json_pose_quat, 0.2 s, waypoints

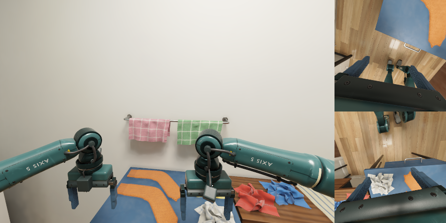R 452 -107 378, 0 0 -100, 0 100 0, 110. L 498 225 369, 0 0 -100, 0 -100 0, 110. Base. Head 0 10. Camera 121 -1 725, 99 0 -17, 0 -100 0
{"right": {"position": [0.452, -0.107, 0.378], "rotation": [0.001, 0.000, 1.000, 0.001], "gripper": 0.110}, "left": {"position": [0.498, 0.225, 0.369], "rotation": [0.001, -1.000, 0.000, -0.001], "gripper": 0.110}, "base": [0.000, 0.000, 0.000], "head": [-0.002, 0.174]}

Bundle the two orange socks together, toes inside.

{"right": {"position": [0.453, -0.106, 0.378], "rotation": [0.000, 0.000, 1.000, 0.000]}, "left": {"position": [0.498, 0.226, 0.368], "rotation": [0.000, -1.000, 0.000, 0.000]}, "base": [0.032, 0.027, -0.025], "head": [-0.001, 0.176]}
